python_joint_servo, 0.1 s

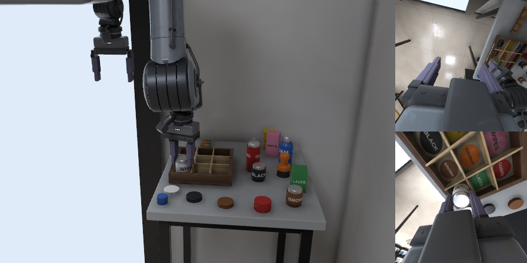R joints -34 6 1 112 -20 -76 41, 221 -247 61, 1 0 -100, -32 -95 0, 42. L joints 111 -8 -130 114 -43 4 -154, 320 -21 288, 0 0 -100, 0 -100 0, 94. Torso joints 653. Base. Camera -831 -408 555, 93 10 -35, 11 -99 0
right.servo_j([-0.590, 0.097, 0.010, 1.948, -0.354, -1.335, 0.711])
right.gripper.move(0.042)
left.servo_j([1.943, -0.138, -2.266, 1.986, -0.755, 0.074, -2.693])
left.gripper.move(0.094)
torso.move(0.653)
base.move(0.000, 0.000, 0.000)

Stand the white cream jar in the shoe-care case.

right.servo_j([-0.581, 0.117, -0.005, 1.921, -0.358, -1.312, 0.737])
right.gripper.move(0.038)
left.servo_j([1.943, -0.137, -2.267, 1.986, -0.754, 0.074, -2.694])
